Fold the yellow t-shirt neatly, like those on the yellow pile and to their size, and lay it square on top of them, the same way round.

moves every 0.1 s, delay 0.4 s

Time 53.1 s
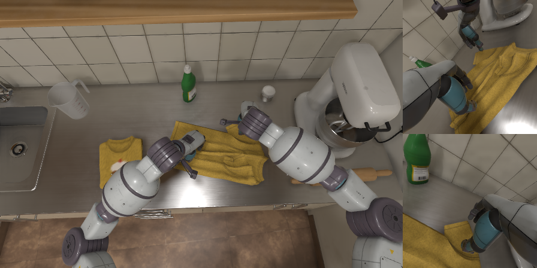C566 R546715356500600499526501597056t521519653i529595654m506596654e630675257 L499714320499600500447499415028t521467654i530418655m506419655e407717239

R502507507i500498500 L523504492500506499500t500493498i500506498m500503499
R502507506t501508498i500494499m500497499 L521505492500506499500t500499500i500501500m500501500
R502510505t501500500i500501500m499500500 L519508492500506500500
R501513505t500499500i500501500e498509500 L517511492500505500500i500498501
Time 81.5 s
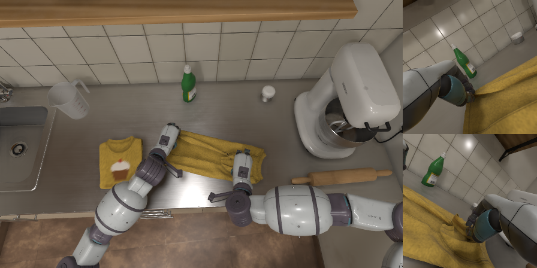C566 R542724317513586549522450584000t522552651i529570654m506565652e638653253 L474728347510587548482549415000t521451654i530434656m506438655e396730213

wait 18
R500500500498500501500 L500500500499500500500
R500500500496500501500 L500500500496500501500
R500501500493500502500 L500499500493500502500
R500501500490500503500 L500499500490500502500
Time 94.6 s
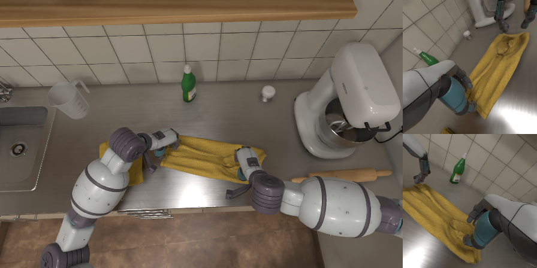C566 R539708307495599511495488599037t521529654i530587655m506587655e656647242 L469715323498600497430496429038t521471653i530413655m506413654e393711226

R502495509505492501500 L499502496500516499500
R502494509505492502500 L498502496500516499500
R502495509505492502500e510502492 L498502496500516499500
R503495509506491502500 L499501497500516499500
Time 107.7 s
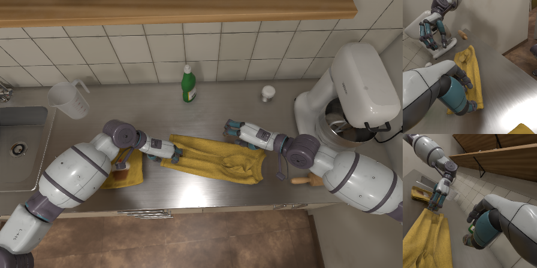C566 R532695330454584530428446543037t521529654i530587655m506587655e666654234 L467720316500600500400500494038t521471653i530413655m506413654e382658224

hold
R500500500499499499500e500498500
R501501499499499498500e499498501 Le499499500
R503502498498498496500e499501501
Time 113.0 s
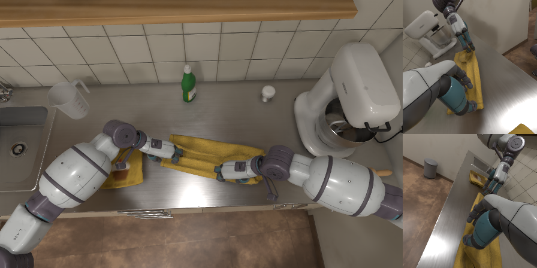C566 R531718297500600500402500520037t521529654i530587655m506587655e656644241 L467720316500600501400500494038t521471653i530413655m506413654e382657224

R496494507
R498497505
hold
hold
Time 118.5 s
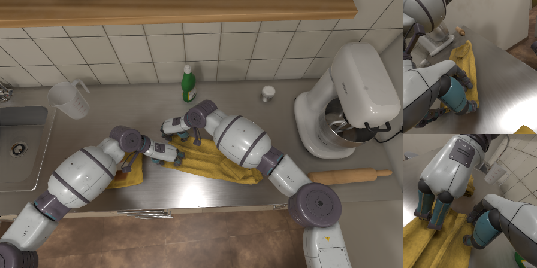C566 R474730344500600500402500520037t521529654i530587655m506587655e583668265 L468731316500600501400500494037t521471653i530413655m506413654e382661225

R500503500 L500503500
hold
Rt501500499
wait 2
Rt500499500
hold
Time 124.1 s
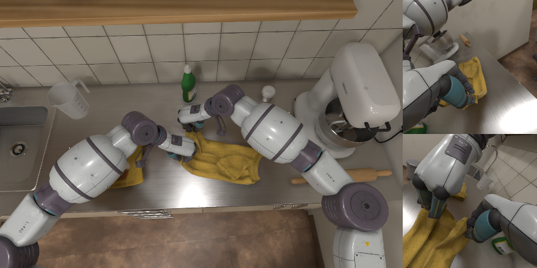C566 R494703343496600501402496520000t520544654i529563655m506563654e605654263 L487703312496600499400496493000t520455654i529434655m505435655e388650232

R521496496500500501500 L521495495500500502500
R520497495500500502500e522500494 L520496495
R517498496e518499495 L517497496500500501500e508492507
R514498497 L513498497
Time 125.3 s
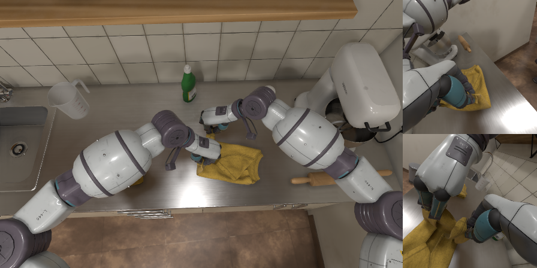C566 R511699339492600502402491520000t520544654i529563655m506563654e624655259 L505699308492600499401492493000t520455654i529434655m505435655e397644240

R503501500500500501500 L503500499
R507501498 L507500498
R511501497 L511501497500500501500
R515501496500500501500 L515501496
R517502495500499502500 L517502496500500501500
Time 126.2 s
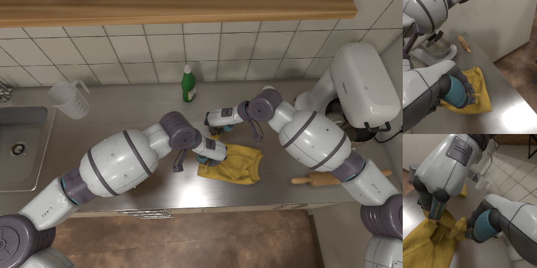C566 R518699337489599502403489520000t520544654i529563655m506563654e631657256 L512699307490599499401490493000t520455654i529434655m505435655e401643244

R519507495500500501500 L518507495
R518506496500500502500 L518506496500500501500
R518508496 L517508496500500501500
R517508496500500501500 L518508496500500502500e514495509
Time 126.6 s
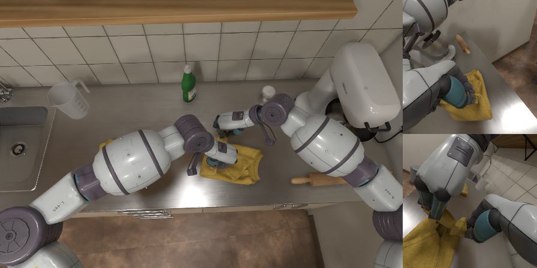C566 R526702335487599503403487519000t520544654i529563655m506563654e640659253 L520702305487599498401487493000t520455654i529434655m505435655e407640248

R516509496500500501500 L517509496e513495508
R517511496500500502500 L516510496500500501500e512498508
R516512496 L515513496500500501500
R515514497500500501500 L515514496500500501500
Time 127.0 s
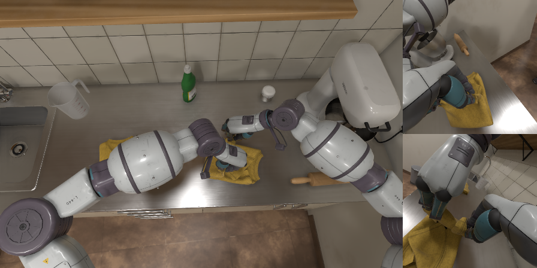C566 R534705334485599504403485520000t520544654i529563655m506563654e647662249 L528705303484599498401484493000t520455654i529434655m505435655e412639252

R514516497500500501500 L515515497500501501500
R515516497500500501500e511509493 L514515498500500501500
R514515497500500501500e510507492 L514516497500500501500e514500507
R513516497500500501500e510509492 L513516496500500501500
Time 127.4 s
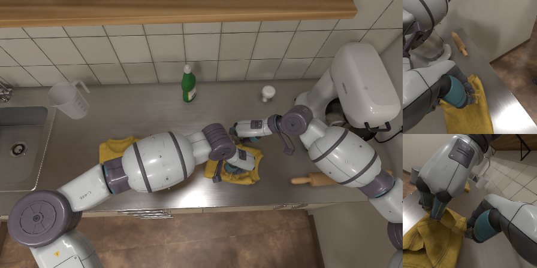C566 R540709332483598504403483520000t520544654i529563655m506563654e652666246 L534709301483598498402483493000t520455654i529434655m505435655e416638255

R511514498500500501500e508510493 L512514497501500501500
R510515498500500501500e507510494 L509515498
R508512498e506507495 L508512498
R506510498e504505497 L506510499500500500500
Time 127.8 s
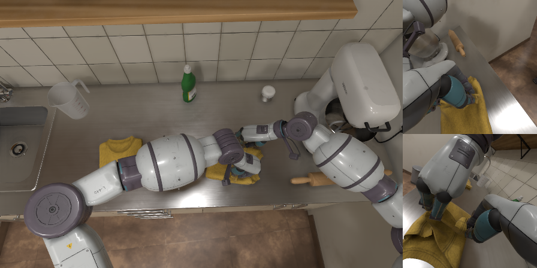C566 R547717331481598504404481520000t520544654i529563655m506563654e658671242 L541717300481598498402481494000t520455654i529434655m505435655e424639260

R504506499 L503506499
R502503500 L501503499
R501501500 L501501499
hold
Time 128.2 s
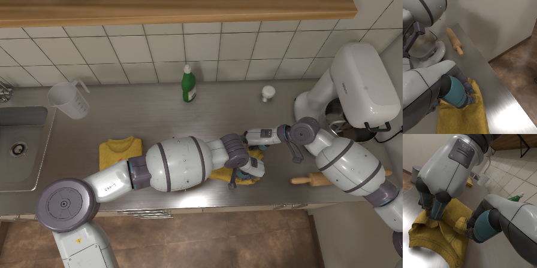C566 R551723330480598504404480520000t520544654i529563655m506563654e660674240 L545722300480598498402480493000t520455654i529434655m505435655e427641262

hold
hold
R499501500499500497500 L499501500500500497500
R498503500498500493500 L498502500500500493500
R497503501498499491500 L497503500500500491500
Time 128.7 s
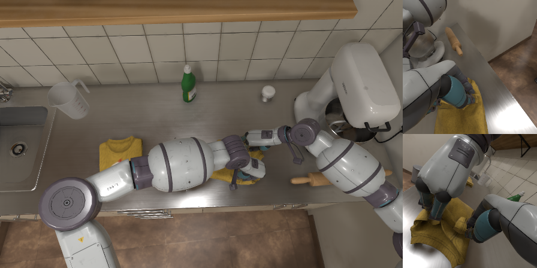C566 R551724330480598504404480520000t520544654i529563655m506563654e661675240 L545723299480598498402480493000t520455654i529434655m505435655e428641263

R497503501498500490500 L497503500500500490500
R499503501498500490500 L498503500500500490500
R499503500498500492500e489484508 L499503500500500491500
R500501500499500495500
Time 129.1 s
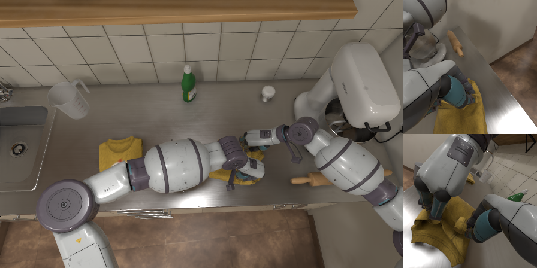C566 R551725330488599502403488520000t520544654i529563655m506563654e658672242 L545724299488599499401488494000t520455654i529434655m505435655e423645261

L500501500500500498500
hold
hold
hold
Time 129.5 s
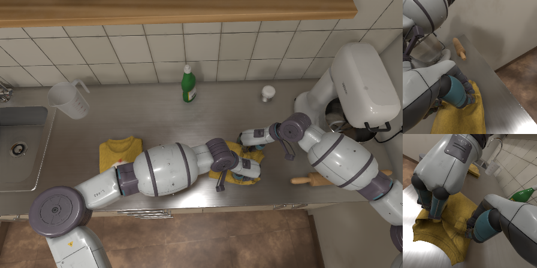C566 R551726330500600500402500520000t520544654i529563655m506563654e654666245 L545725299500600499400500494000t520455654i529434655m505435655e417651258

R501501500500500497500 L501500500500500497500
R503501500499500494500t504526490i500486494m500497497 L502500499501500494500t504475490i500514493m501505496
R504500499498500493500t502506496i500504499m500510500 L503500498500500493500t502495497i501497498m500492499e492508496
R505499499498500493500t501491499i500517501m500517501 L505500498500500493500t501511499i501485499m500483500
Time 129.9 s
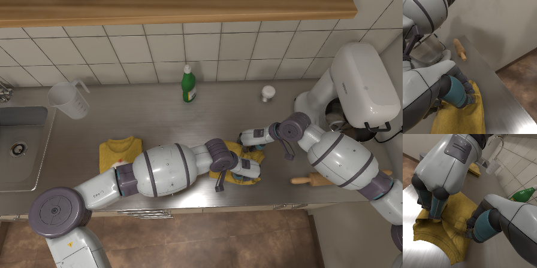C566 R551726330500600500402500520000t520544654i529563655m506563654e654666245 L545725299501600499400501494000t520455654i529434655m505435655e417651258

R507499499499500494500t501487499i499520499m500519501 L507500499500500494500t501515500i501484499m500485500
R508499498499500495500t500485501i500519499 L508500498500500495500t501517501i501485500m500488500
R509500498499500496500t500493500i500508499m500505500 L509500498500500495500t500507500i500494500m500495500
R509500498499500496500t500499500i500501500 L509500498501500496500t500501500i500499500m500499500
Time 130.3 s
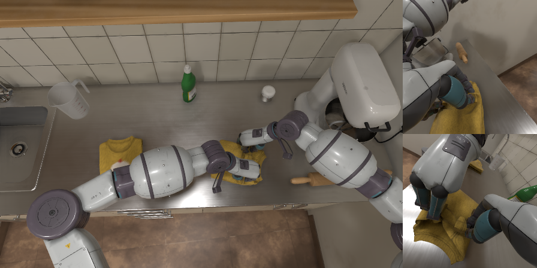C566 R553726330509600498402510520006t521544652i530569655m506572654e651662247 L547725299510600500401510494007t521455652i529428654m506427654e414655257

R509500498 L510500498500500497500
R510500498 L511500497
R512500498500500499500 L511501497e509494505
R512500497 L512501497e509492505
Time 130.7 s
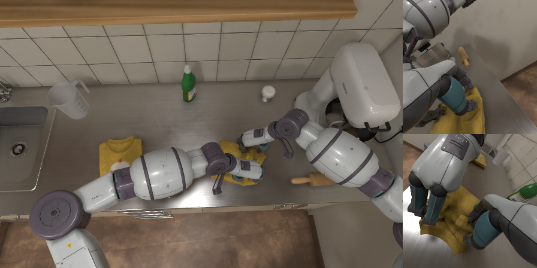C566 R558726329516599497403516520033t521531653i530585654m506584654e651660246 L551725298517599501402517494034t521469653i530415654m506415654e413658257

R511500497 L512500498e508497505
R511502497 L510502497
R511500499 L510500498
R511500498 L511500498
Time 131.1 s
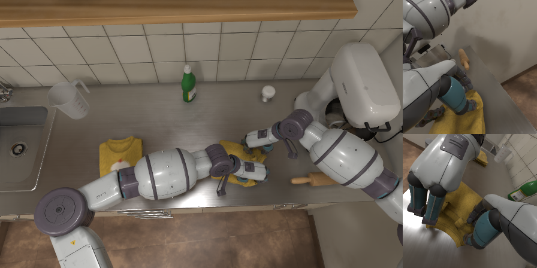C566 R562725328517598497404518520031t521532653i530584654m506584654e653659245 L555725297518598500402518494032t521468653i530416654m506416654e416657258

R510501497 L511501497
R510500498e506497495 L510500498
R509499498 L509499498
R508496498 L508496498501500500500
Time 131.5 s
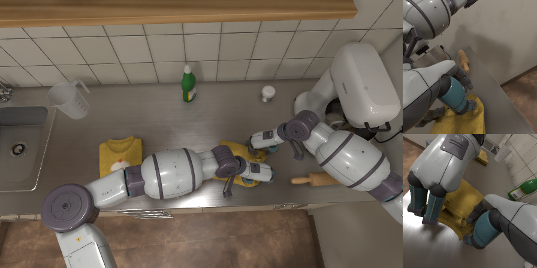C566 R566726327518598497404518520031t521532653i530584654m506584654e657660243 L560725296518598500402518494032t521468653i530416654m506416654e419656261

R506493498500500501500 L506493499501500501500
R504488500500500502500 L504488500500499502500
R500485500500500503500 L501485500500500503500
R497483501501500504500 L497483500500500504500e504484499
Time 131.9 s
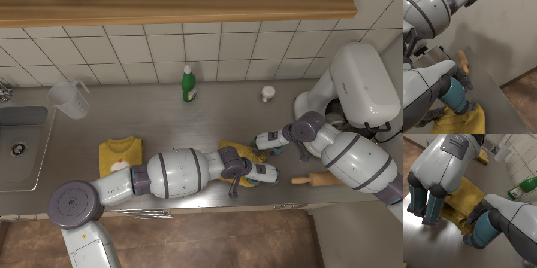C566 R571725326518598497404518520031t521532653i530584654m506584654e660659240 L565724295518598500402518494032t521468653i530416654m506416654e424655263

R493482502501500505500 L492482502499500505500e502482498
R489482502501500505500 L489481503499500505500
R485485503501500504500 L486484504500500505500
R485489503501500504500 L485488504500500504500
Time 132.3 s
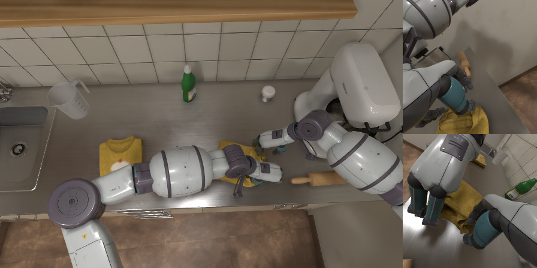C566 R571719326513599497403513520031t521532653i530584654m506584654e662658239 L565718295514599501401514493032t521468653i530416654m506416654e425650263

R490493503e497496502 L490493503
Re499496500 L496498501500500501500
R500500500
hold
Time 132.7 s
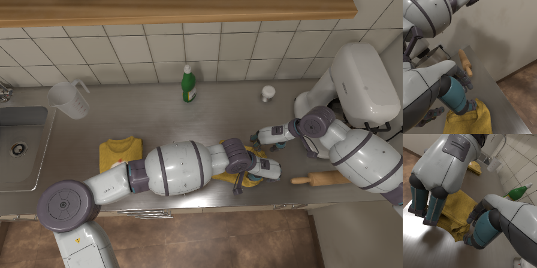C566 R565712327506600499402506520031t521532653i530584654m506584654e660658240 L559712296507600500400507493032t521468653i530416654m506416654e424645261

hold
hold
Rt500498500i500502500m500501500 L499500500500499500500t500501500i500499500m500498500
R499499501 L498499500500498500500
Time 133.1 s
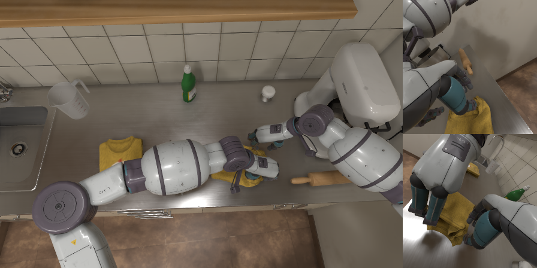C566 R564712328506600499402506520031t521532653i530584654m506584654e660657240 L558711297506600500400506493032t521468653i530416654m506416654e423644261

R498499502 L496499500500495500500m500499500
R497499503 L494499500500493501500
R497499504 L492498499500490501500
R496498505 L491497499500488501500e491482490
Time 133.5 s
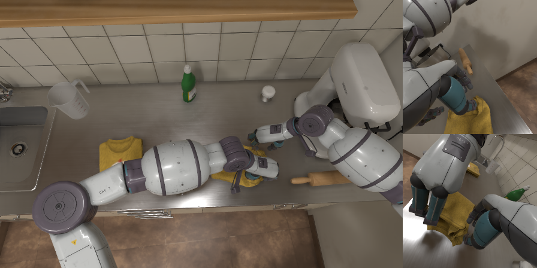C566 R564712328506600499402506520032t521531653i530585654m506584654e660657240 L558711297506600500400506492033t521468653i530415654m506415654e423644261

R495498505500500499500 L489497500499486501500e491481489
R495498505 L487497500499484501500e492482489
R494497506 L487497500500484501500e492482489
R493498506 L488498500500484501500e493484490
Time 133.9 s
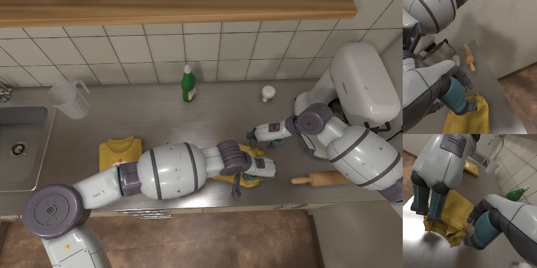C566 R563711330506600499402506520034t521531653i530586654m506585654e658657241 L554710297505600500403505478034t521469653i530415654m506415654e420639258

R493499506500500499500 L488498500500484501500e494487491
R493499506 L488498500500484501500e493488491
R492499505500500499500 L488498500500484501500
R492500505 L489498500500484501500
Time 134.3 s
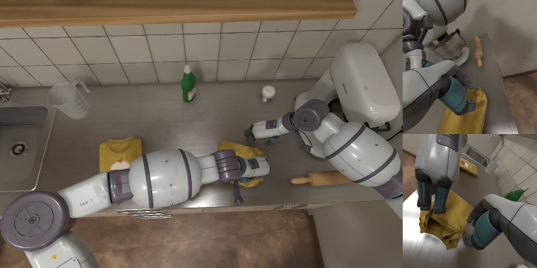C566 R560710332506600499402507520034t521531653i530586654m506585654e655657244 L549709296504600500411503455034t521469653i530415654m506415654e417631253

R493499505 L489499500500484502500
R492499504500500499500 L489499500500484502500
R492500503e492495505 L490499500500484501500e498501499
R492500503 L490500500500484501500e496508501
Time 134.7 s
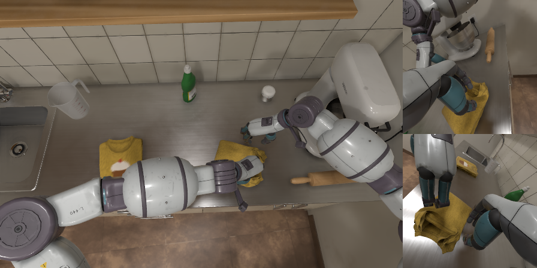C566 R557710334508600499402508520034t521531653i530586654m506585654e652656246 L544708296503600500423502437034t521469653i530415654m506415654e415628250

R491499504 L489501501499484501500e499508502
R490501504500499499500 L489500501499484501500e501502501
R490500503500498499500 L490500502499484501500e502495500
R489501502500498499500 L490500502499484501500
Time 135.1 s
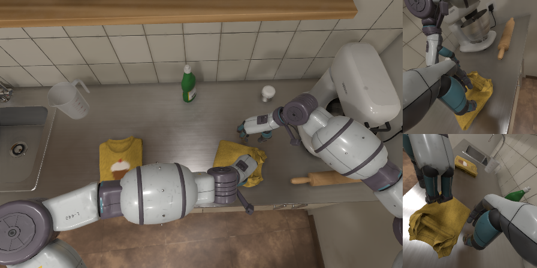C566 R554709336509600498402509520034t521530653i530586654m506585654e647655248 L539708296502600500443501418034t521469653i530415654m506415654e413628249

R488501503 L490501501499484501500
R488501503500499499500 L489500502499484501500
R488502503500498499500 L489501502499484501500
R487502503500498499500 L490501502499484501500e507493502
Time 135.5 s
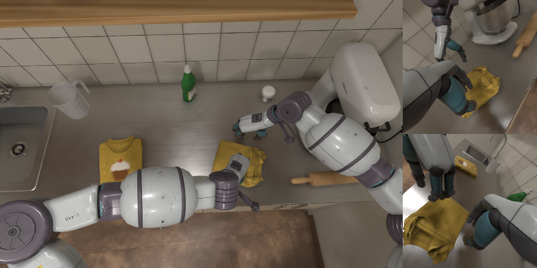C566 R549710337510599498402510518034t521530653i530586654m506585654e643655251 L534708297501600498465499406034t521469653i530415654m506415654e413628249

R487502503500498499500 L491501502499484501500
R487502502e488497505 L491501503498484501500
R487503501500499499500 L491503503498484501500
R488502502500498499500 L491502503499484501500
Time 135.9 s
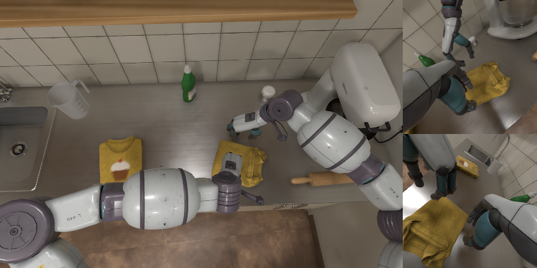C566 R543711338511599498402512515034t521530653i530586654m506585654e637655254 L529709298502600496489497401034t521469653i530415654m506415654e415627250

R488505501 L491503503499484501500
R489503501500499500500 L492502504499484501500
R489503501500498499500 L494502504499484501500
R490503501500498499500 L494502503499484500500e512496504
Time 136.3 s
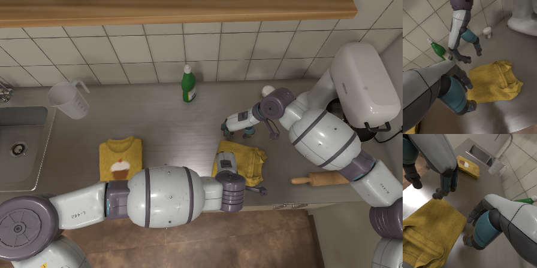C566 R538712339513599498402513513034t521530653i530586654m506585654e632655256 L525709299503600495514494401034t521469653i530415654m506415654e418625251

R491503501499499500500e490500504 L494502503499484499500e509497503
R492503500497499500500 L494502503501485498500e506498502
R492502500496499500500 L495503503503485497500e504501503
R492505500495499501500 L494506502503485497500e502503503
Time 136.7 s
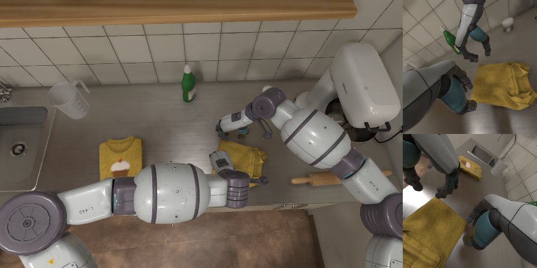C566 R533713339514599498402514510034t521530653i530586654m506585654e627656258 L522710300505600494538492408034t521469653i530415654m506415654e421624253

R493505500494499501500 L495507503503485496500
R494507499494500501500 L495507504504485496500
R494506499494500501500 L496508504504485495500
R493506499494499501500 L496509503504485495500
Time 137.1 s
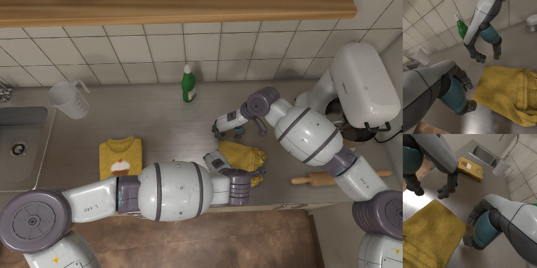C566 R530714339513599493401514508034t521530653i530586654m506585654e622657260 L520712302510599498558492419034t521469653i530415654m506415654e423625254

R493507499494499501500 L496510503504485496500
R495507498494499500500 L497510504504486496500e505505505
R496507498495500500500 L498510504503487496500e505503504
R496507498496500501500 L498509503503488496500
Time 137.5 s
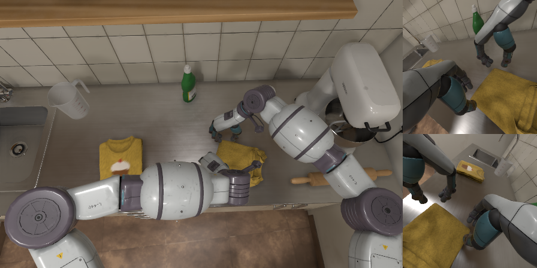C566 R527717338512598484401513506034t521530653i530586654m506585654e616661261 L518715304517598507575492434034t521469653i530415654m506415654e423628256

R497506498496499501500 L498508502503490497500
R498504498497499500500 L499505502502492498500
R498503499498500500500 L499504501501495499500
L500502501501497499500
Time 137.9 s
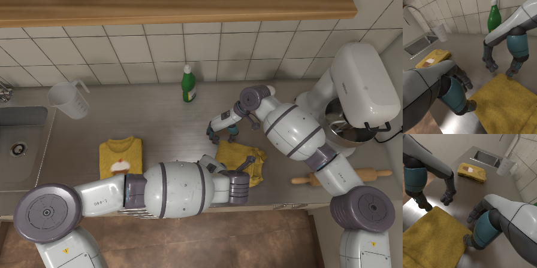C566 R525720337511596476401512504034t521530653i530586654m506585654e612664263 L517720306521596516586489450034t521469653i530415654m506415654e424631258

hold
L500500500
hold
hold
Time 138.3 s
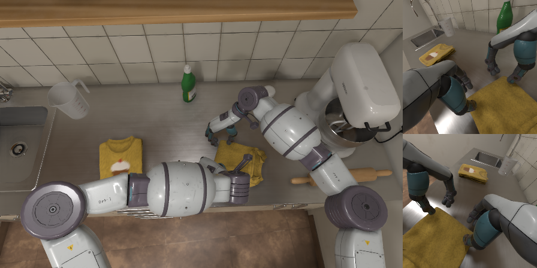C566 R524722336511596473401512503034t521530653i530586654m506585654e610666263 L517721306522595520590488458034t521469653i530415654m506415654e425633259

R500502500 L500502500
R500505500 L500504501500500501500
R500507500500501501500 L499507501500501502500
R500509500500501502500 L499509501
R500510500500501502500 L499510501500501502500
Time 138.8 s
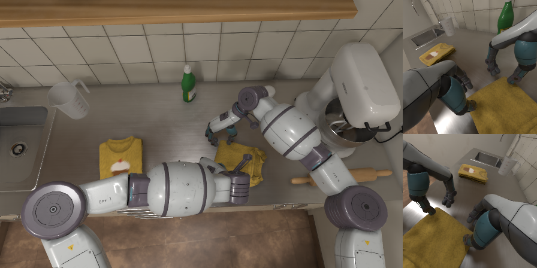C566 R524722336511596473401512503034t521530653i530586654m506585654e610666263 L517722306522595521590488458034t521469653i530415654m506415654e425633259

R499510500501501502500e505504499 L499510501
R500509500e504503499 L499510501501500502500
R500509500500500502500e502505499 L499509500
R499508500500500502500 L500507500501501501500
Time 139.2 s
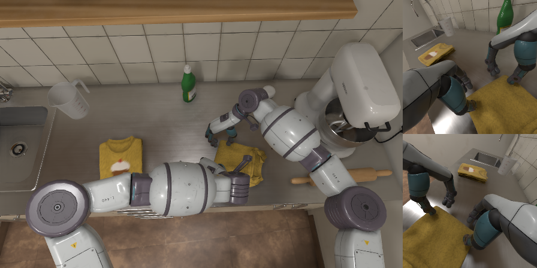C566 R524725336508596473401510505034t521530653i530586654m506585654e611669263 L516725307520596520590491457034t521469653i530415654m506415654e426634260

R499506500 L500506501500501501500
hold
R500501500t500500501
Lt500501500
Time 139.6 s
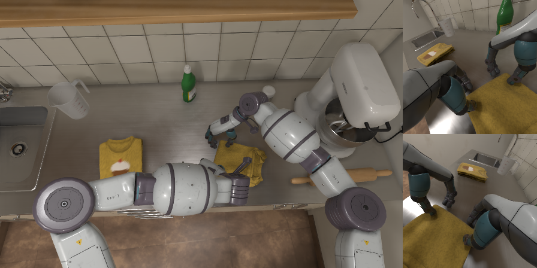C566 R523729336506596473400507505034t521530653i530586654m506585654e612670263 L516729307518596521590493456034t521469653i530415654m506415654e428636261

R500501500
Rt500501500
hold
R500501500
hold
R500501500 Lt500501501
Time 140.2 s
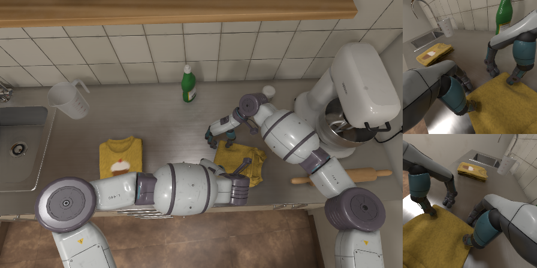C566 R523730336506596474400507505034t522531654i530586654m506585654e612671262 L516730307518596521589493456034t521469653i530415654m506415654e428636262

hold
Rt499500500
hold
L500501500
R500501500 Lt501500500
R500502500 L500502500
R500502500
R500503500 L500502501t500500499
L500502501t499500499
Rt500501499m500501501
L501502501
hold
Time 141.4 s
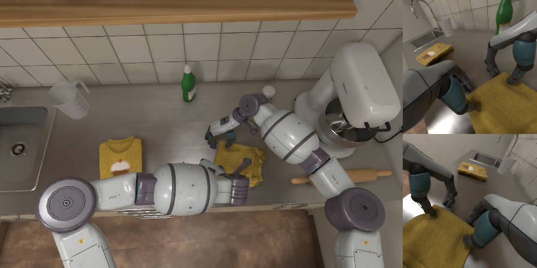C566 R523730336506596474400507505034t521531654i530586654m506585654e612671262 L516730307518596521589493456034t522469654i530415654m506415654e428636262

Rm500502501 L500503500
hold
Rm499502501 Lt499500501
L500503501m500499501
